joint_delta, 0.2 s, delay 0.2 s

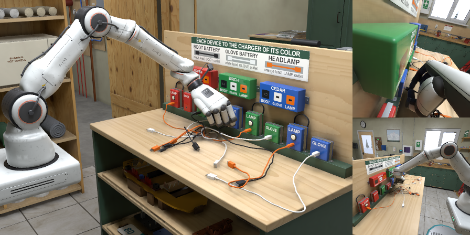R joints 1 39 86 -72 61 122, 780 -158 47, 39 -7 -92, -11 -99 3, 0, tips 23 54 154, 26 79 158, 9 64 89, -15 61 79, -31 59 72. Torso joints 517. Base. Camera -276 -1300 570, 55 78 -30, 81 -58 -2

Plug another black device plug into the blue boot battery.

R500496508499498504500t506524486i505476484m500500500r500500499l501500500 B500500500
